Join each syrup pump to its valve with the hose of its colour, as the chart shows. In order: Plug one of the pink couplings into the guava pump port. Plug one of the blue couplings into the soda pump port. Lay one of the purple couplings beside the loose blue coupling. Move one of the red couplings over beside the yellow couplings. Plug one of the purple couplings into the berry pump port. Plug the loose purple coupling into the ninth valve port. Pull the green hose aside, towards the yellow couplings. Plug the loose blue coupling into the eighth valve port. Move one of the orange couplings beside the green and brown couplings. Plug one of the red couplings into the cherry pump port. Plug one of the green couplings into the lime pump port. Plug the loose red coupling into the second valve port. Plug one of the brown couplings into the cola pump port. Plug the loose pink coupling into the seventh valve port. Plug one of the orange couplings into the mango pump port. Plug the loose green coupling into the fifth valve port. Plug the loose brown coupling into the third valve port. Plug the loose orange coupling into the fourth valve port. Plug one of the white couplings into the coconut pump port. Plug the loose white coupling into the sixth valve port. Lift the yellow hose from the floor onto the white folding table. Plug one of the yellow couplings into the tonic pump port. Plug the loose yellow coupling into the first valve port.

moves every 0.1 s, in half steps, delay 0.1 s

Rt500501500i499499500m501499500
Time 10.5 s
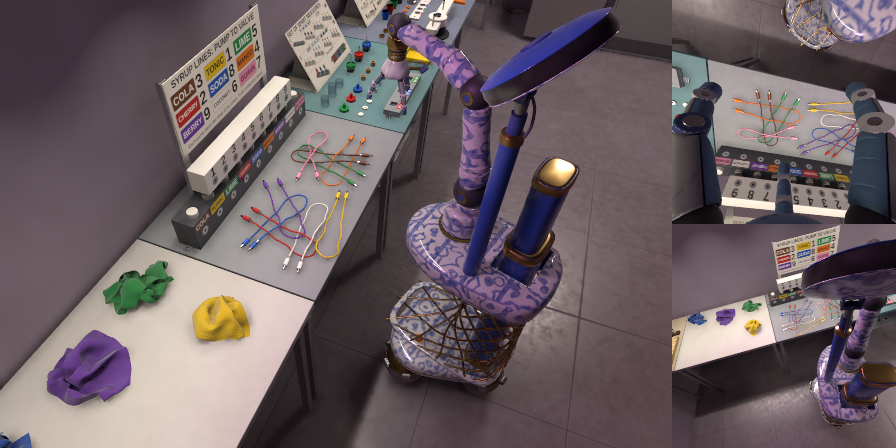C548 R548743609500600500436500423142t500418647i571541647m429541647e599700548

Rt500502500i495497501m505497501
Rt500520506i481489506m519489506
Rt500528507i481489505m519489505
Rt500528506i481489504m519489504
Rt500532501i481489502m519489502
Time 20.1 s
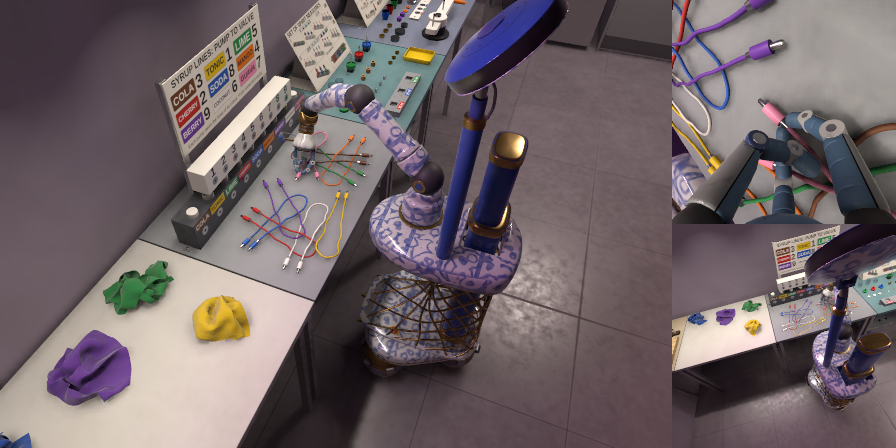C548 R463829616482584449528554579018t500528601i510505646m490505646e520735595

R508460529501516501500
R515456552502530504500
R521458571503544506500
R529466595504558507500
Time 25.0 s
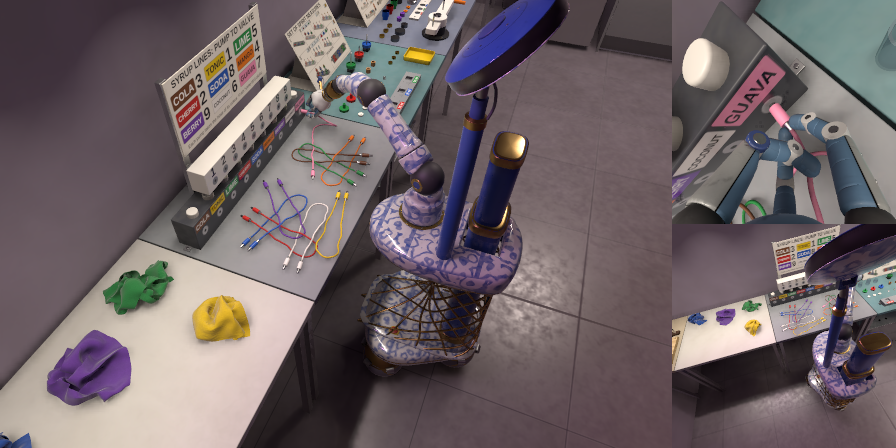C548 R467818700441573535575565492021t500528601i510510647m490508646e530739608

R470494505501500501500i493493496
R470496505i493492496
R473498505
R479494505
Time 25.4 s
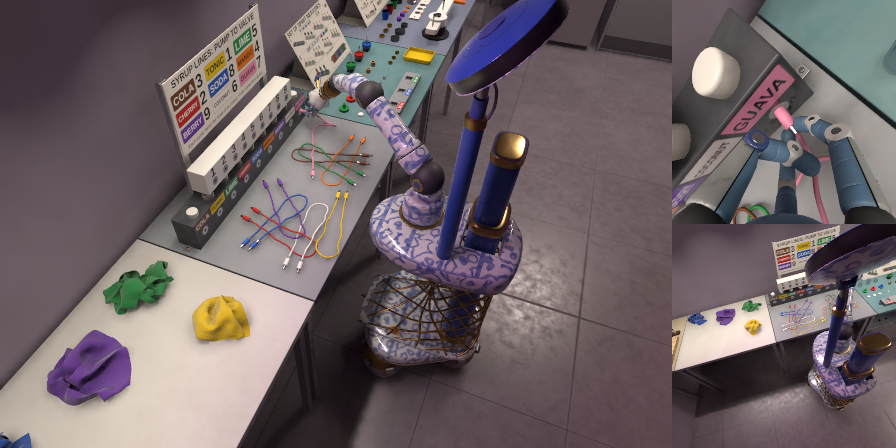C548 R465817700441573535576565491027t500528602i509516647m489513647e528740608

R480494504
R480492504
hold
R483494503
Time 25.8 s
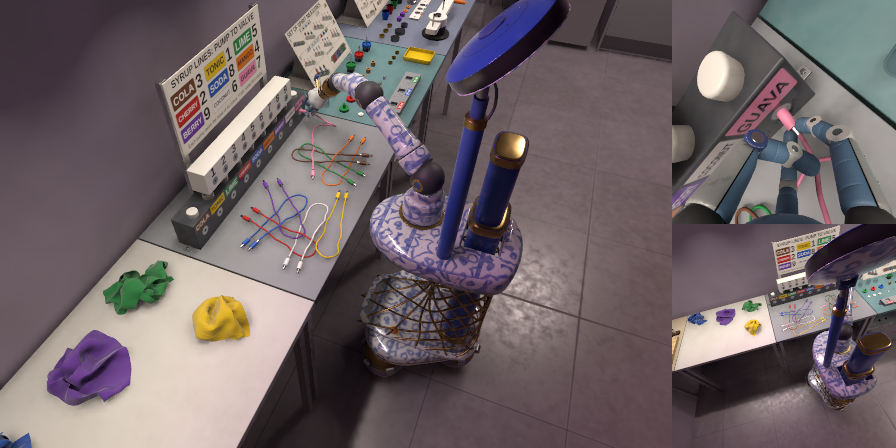C548 R464816701442573535576565491030t500528602i509519647m489517648e527741608

R496502499
R508510494
R517512494
R517510494i491493495m509495495
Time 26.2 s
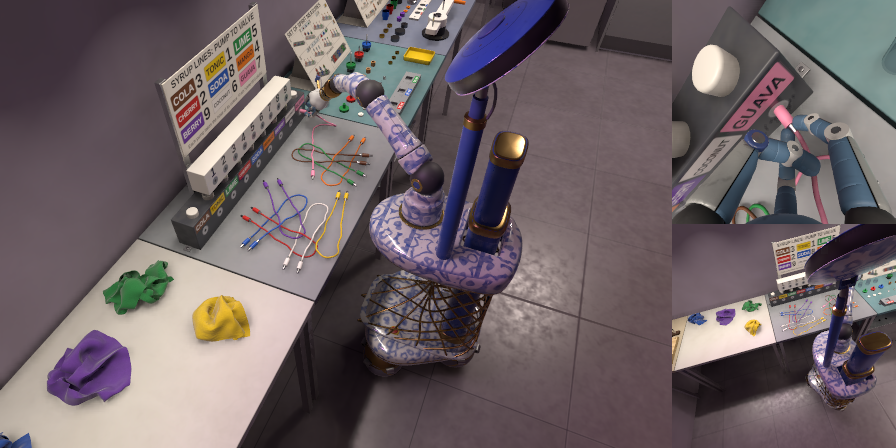C548 R466818700441572535575565492021t500528602i511511647m491508646e529739608

R513504495i490498496m508500497
hold
Rm507503498
hold
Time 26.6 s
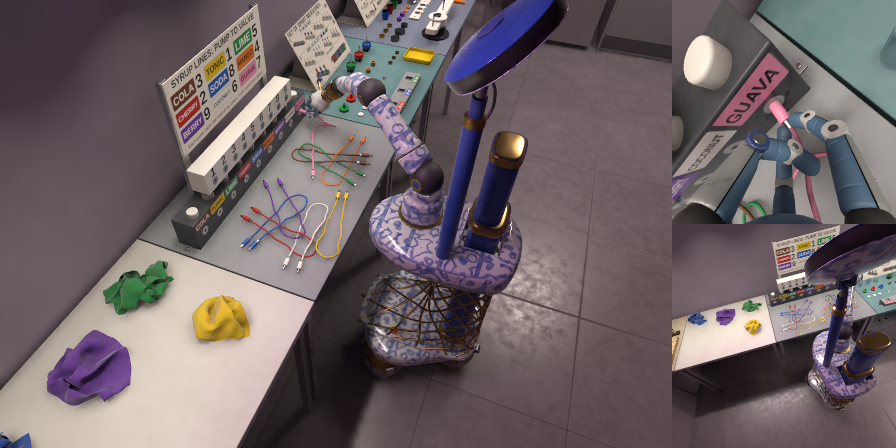C548 R467819699440572535575566492019t500528602i511508647m491506646e530738608

Rt500500498i502501500m494503500
Ri504502500m492505499
Rt500500499i505503500
Rt500500501i503501500m495503500
Rm499500501
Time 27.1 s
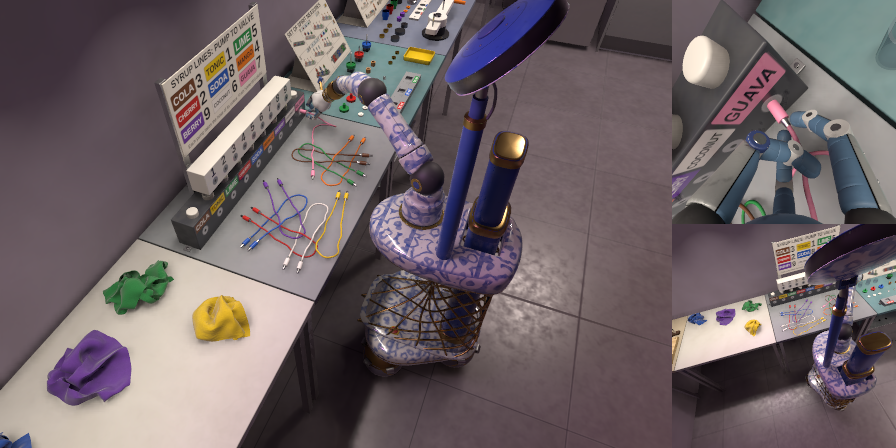C548 R468819699440572536575566492026t500528600i514510647m485509645e530738608

Rt500500502i500499500m501499501
hold
Ri500499500
Rm501499500
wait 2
R504494498
R508486494
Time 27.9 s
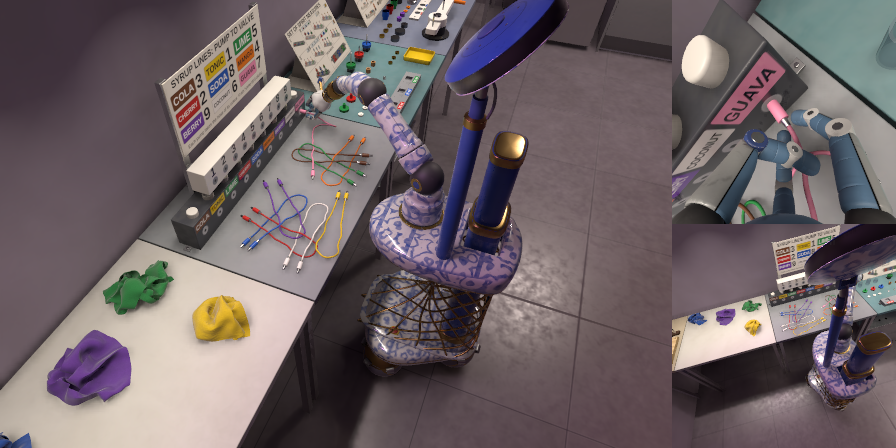C548 R468819699441572535575566492026t500528603i515509647m485509646e530738608

R516474485
R523464475499498499500
R524460457499494499500
R519462438497492500500
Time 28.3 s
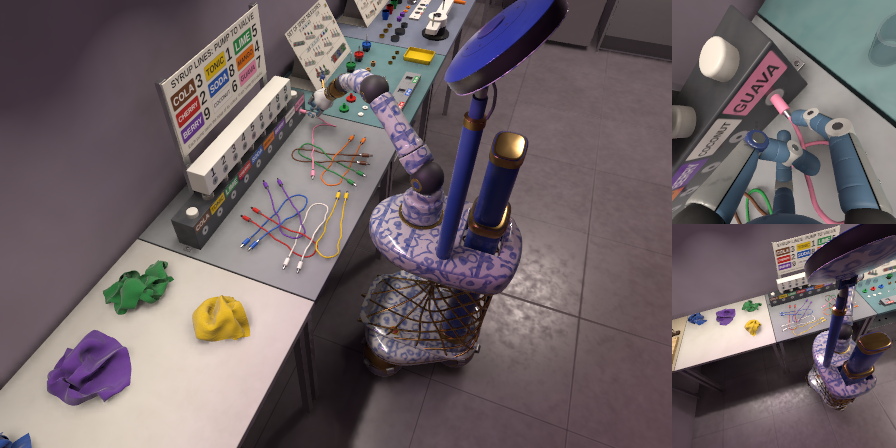C548 R471814696441572535575566492026t500528603i515509647m485509646e532733605

R508470415496486499500
R498480397494480497500e515450446
R483492380493476496500
R470500368493474496500
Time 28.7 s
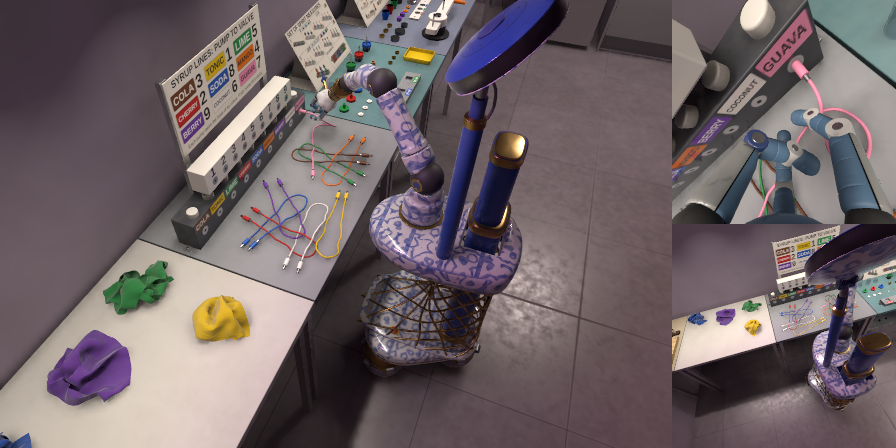C548 R473808680438573528576565498026t500528603i515509647m485509646e537721596

R462504361493472496500
R461506360493470496500
R461506360491470495500
R460506361493470493500
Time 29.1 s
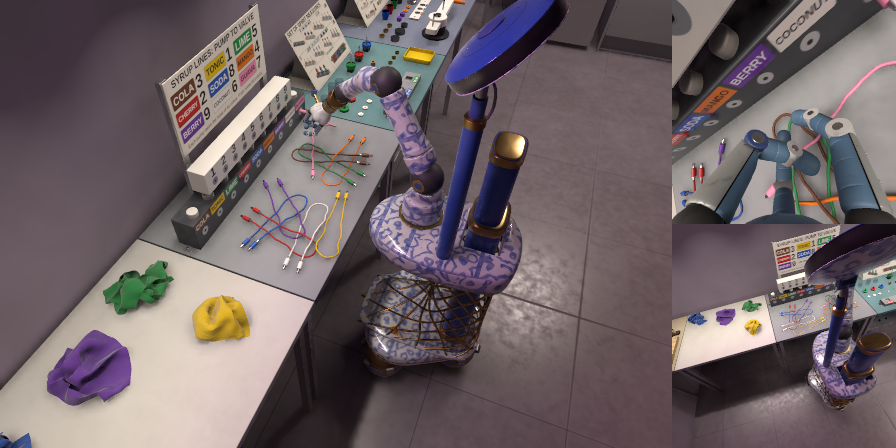C548 R466808651436575514577563510026t500528603i515509647m485509646e539714585

R460506361494472495500
R461508360494472495500
R462506361494470495500
R461506360494470495500
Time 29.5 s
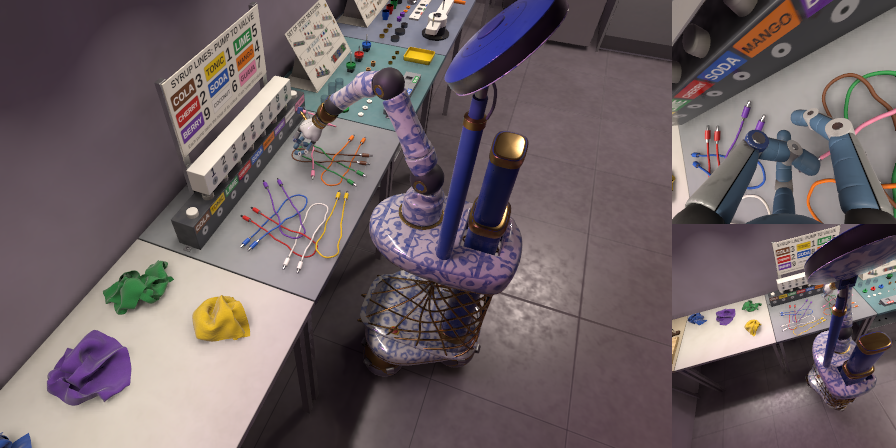C548 R458810622437578498576561523026t500528603i515509647m485509646e540710576

R460504361494472495500
R461504363496472493500
R460504364496470493500
R460504364496470493500
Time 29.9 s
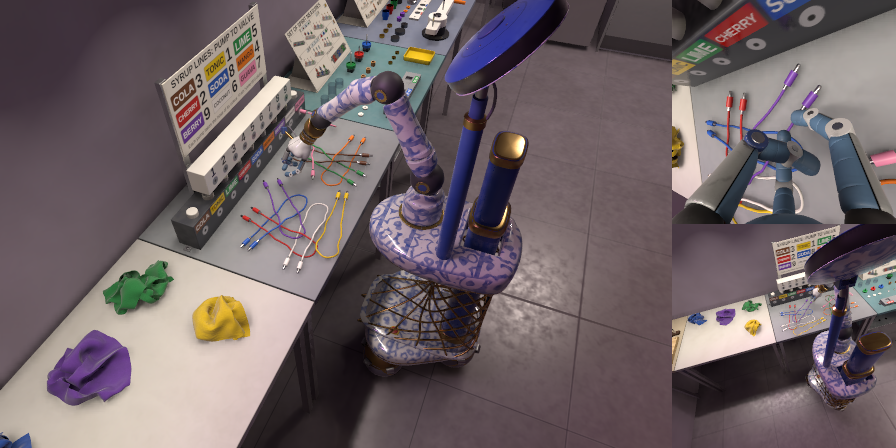C548 R449811592443580483572559536026t500528603i515509647m485509646e538709568

R461504363496472493500
R461502363497472494500
R463504364497472494500
R463508370497474494500
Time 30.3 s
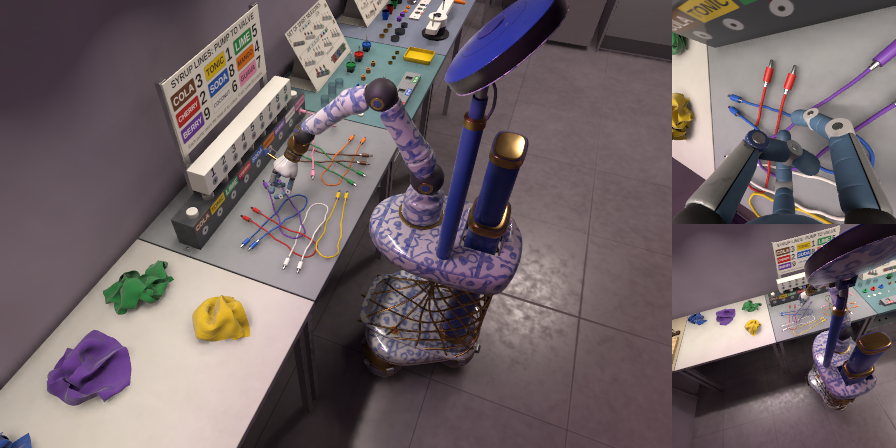C548 R441812562452582470566556550026t500528603i515509647m485509646e533711561

R465514382498476496500
R471522402498480496500
R478528427497486497500
R483532448499490499500
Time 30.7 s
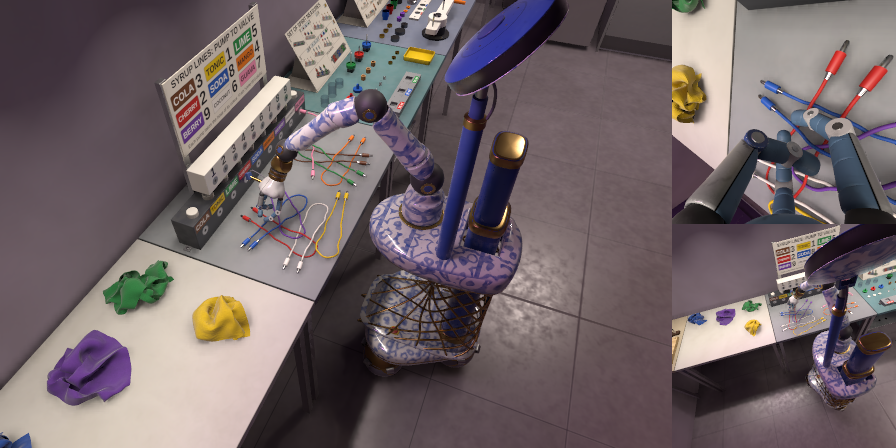C548 R434815537462584462559554560026t500528603i515509647m485509646e524715554

R489532471
R494530486
R496522496
R499516499
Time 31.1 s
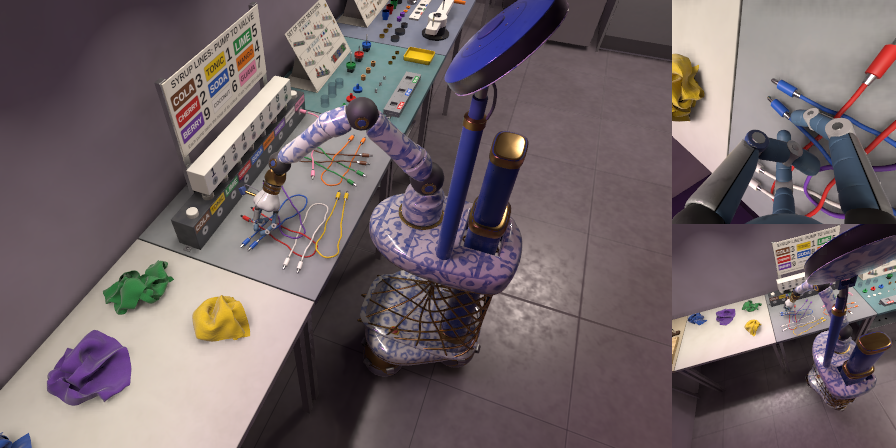C548 R431822530464584460556554562026t500528603i515509647m485509646e519720553

hold
hold
hold
hold
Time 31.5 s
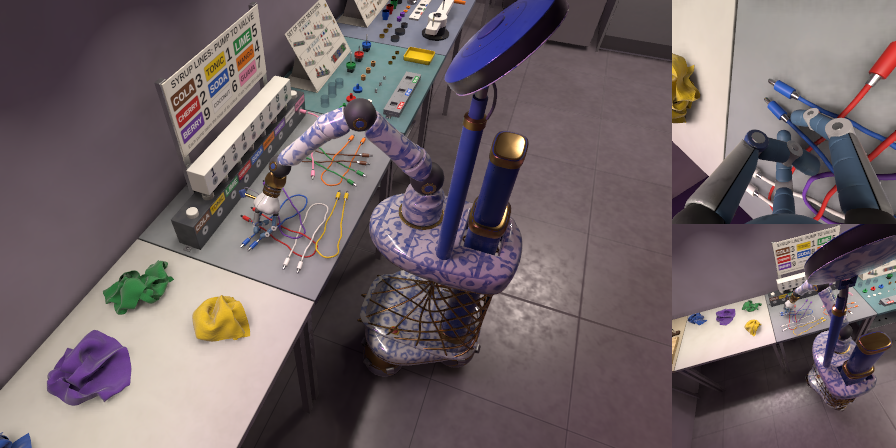C548 R431824529464584460556554562026t500528603i515509647m485509646e518721553

R498502496501500499500
R498504490506500497500
R497510483508502494500
R497514483508502494500
R498518487
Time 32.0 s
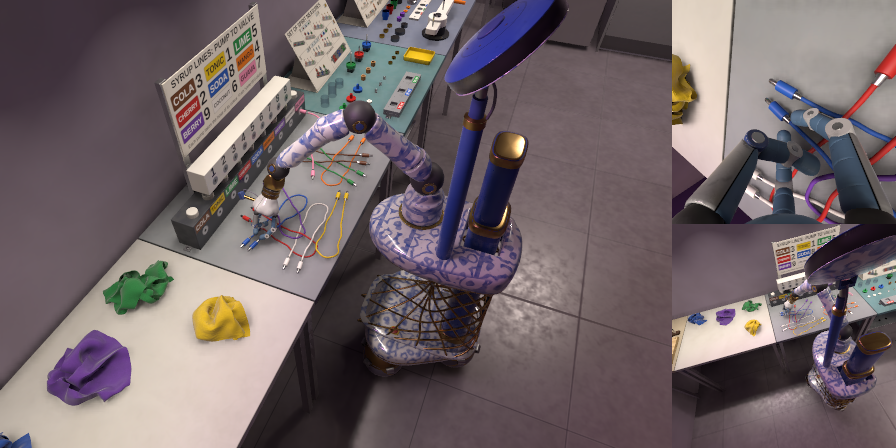C548 R431825527466587463558550564026t500528603i515509647m485509646e517722548

R498518493503500497500
R499514499
R499508499
R500504500
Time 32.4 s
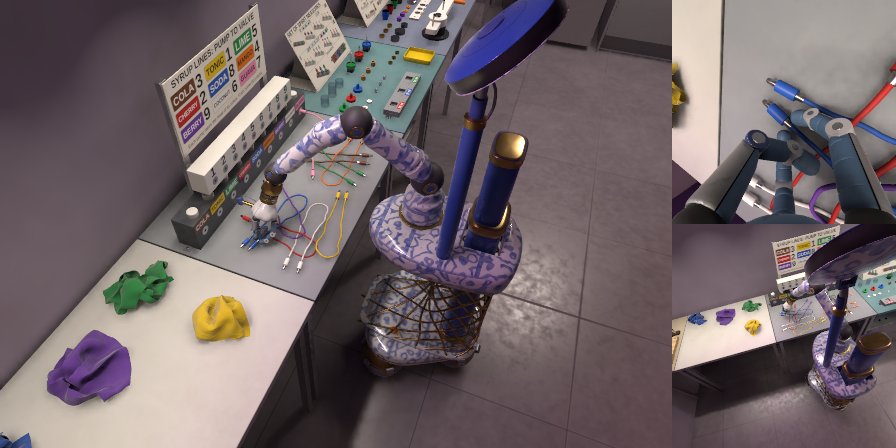C548 R430829526468588465559548565026t500528603i515509647m485509646e515724547

hold
hold
hold
Ri486492494m513493495
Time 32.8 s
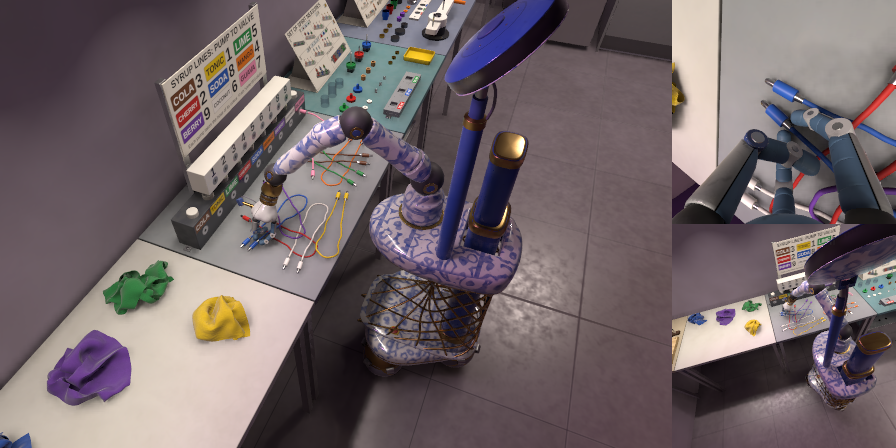C548 R430829526468588465559548565026t500528603i515509647m485509646e515724547

hold
Ri487492494m513493495
Ri486494493m514494494
Ri485495492m514496493
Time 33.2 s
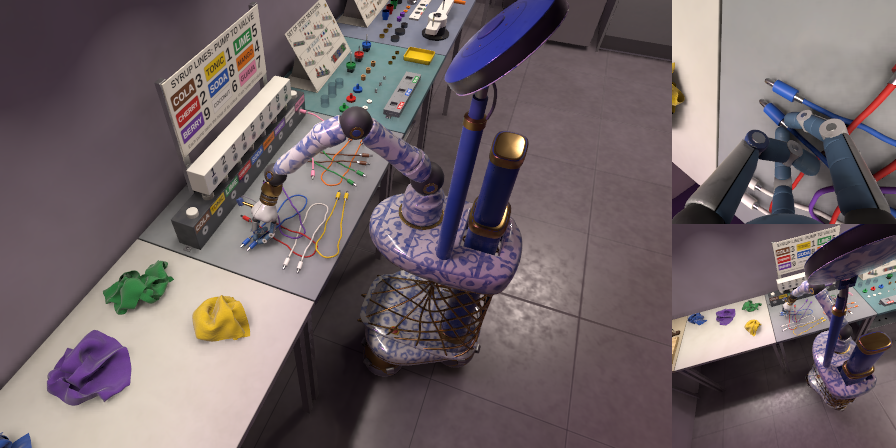C548 R430829526468588465559548565016t500528603i510503645m490503645e515724547

Ri485497492
Rt500500498
Rm513499494
Rt500500498
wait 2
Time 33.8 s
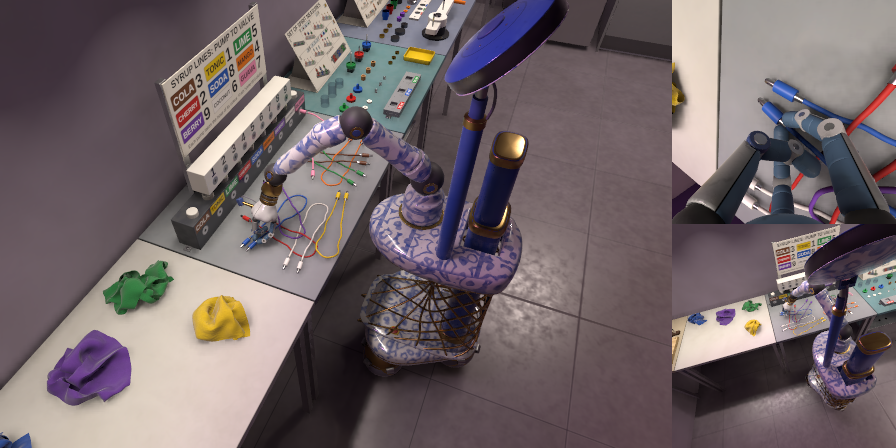C548 R430829526468588465559548565015t500528600i509501645m491501645e515724547

R500490500
R502480504500502500500
R503470517500508500500
R507464534499514501500
R513460556499524501500
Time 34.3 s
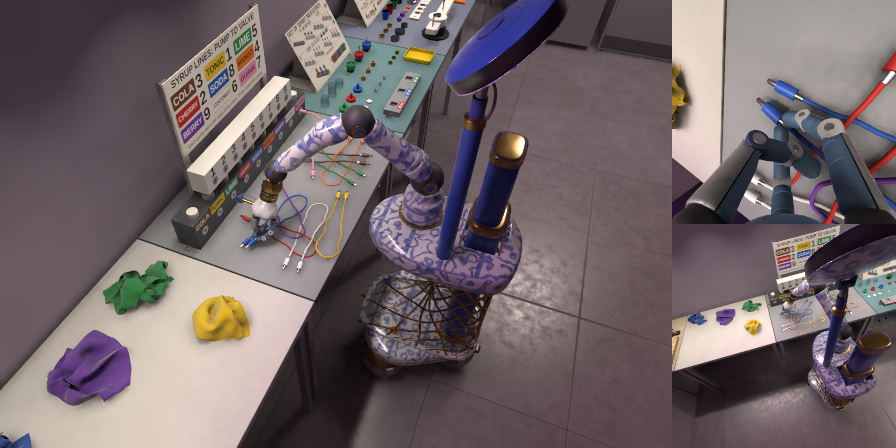C548 R430826527467588465561548563015t500528600i509501645m491501645e517722547

R517460579499534501500
R521470604499546504500
R521480621499554504500
R517490631499556504500
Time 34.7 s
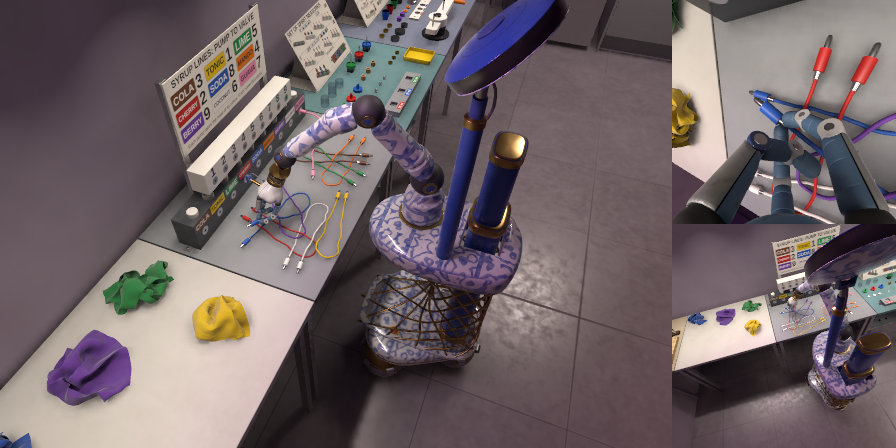C548 R434818543457586473573550546015t500528600i509501645m491501645e525715551

R508494633499556504500
R493496633499554504500
R485496631500552503500
R489498621502550504500
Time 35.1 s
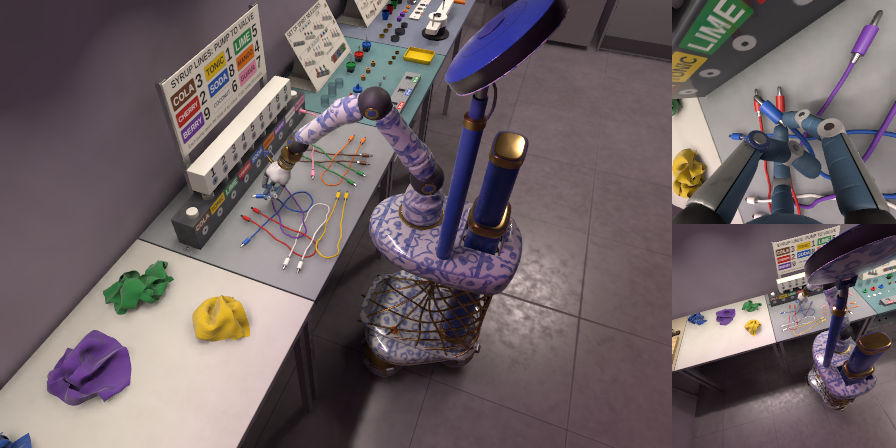C548 R434816575447584493584554509015t500528600i509501645m491501645e527714556

R498498608502546504500
R516498594502542504500
R533502582503538503500
R541506565503532503500
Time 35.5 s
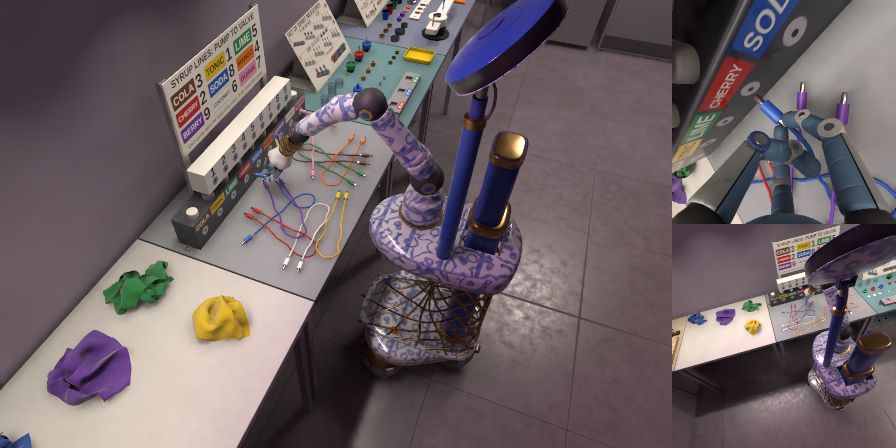C548 R435816596445583509582556485015t500528600i509501645m491501645e526715557

R536510550503526503500
R521512536501518501500
R502512527501512499500
R488510519501506499500
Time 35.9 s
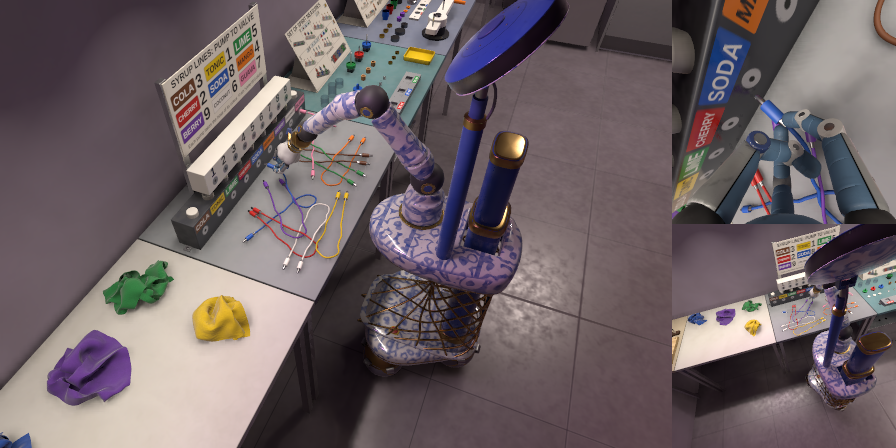C548 R442818607446582520576557470015t500528600i509501645m491501645e527714559

R481508509
R483502506
R492500503
R496498502
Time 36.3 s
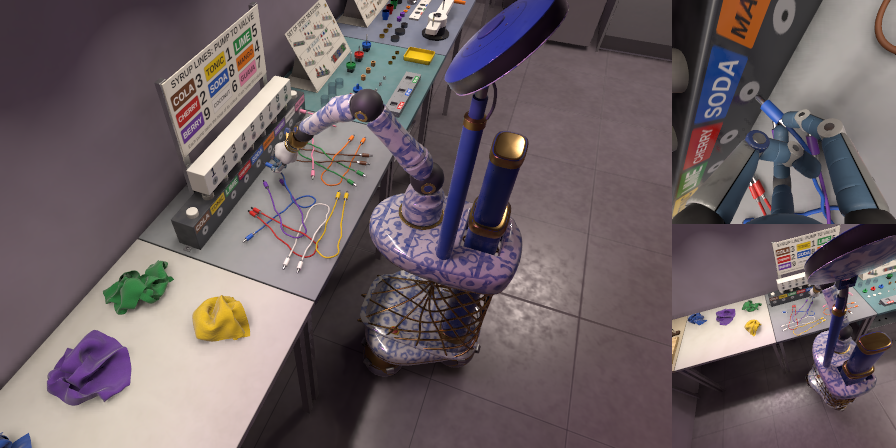C548 R438819610448582522576557468015t500528600i509501645m491501645e523717558

hold
hold
hold
R497500503497494494500
R493500504494488489500
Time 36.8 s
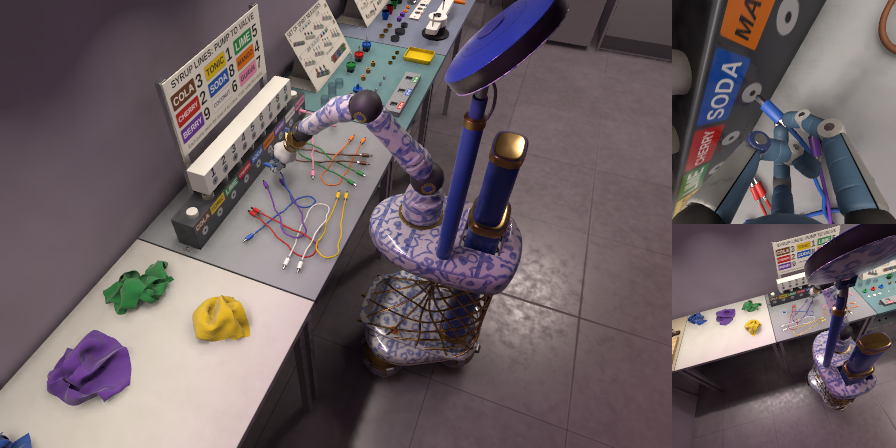C548 R438819610448582522576557468015t500528600i509501645m491501645e522717558

R492500503495488487500
R494498503497490489500
R493498504
R490498505
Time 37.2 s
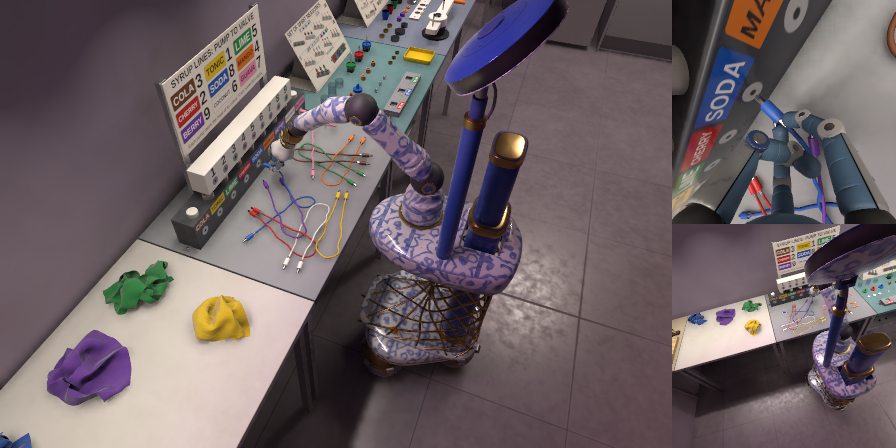C548 R437819611453587516582550473015t500528600i509501645m491501645e519720558

R487500505
R487500505
R485498508
R485494508
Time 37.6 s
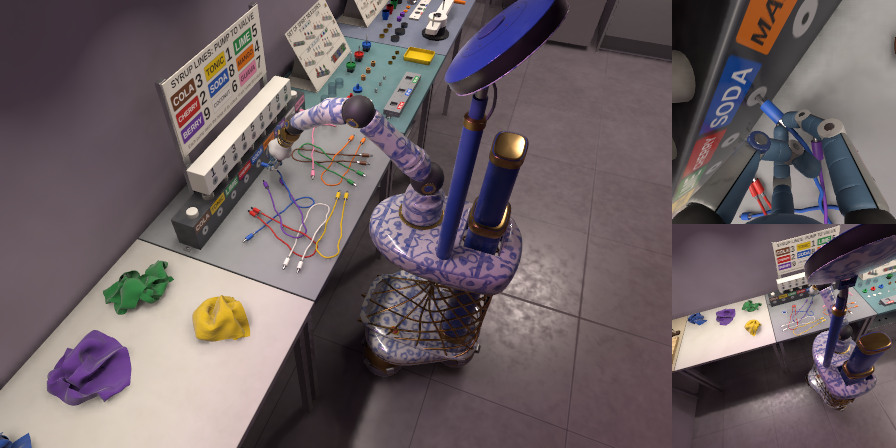C548 R435819612454587515583549473015t500528600i509501645m491501645e517722558

R482494508
R479496508
R476496508
R475494509
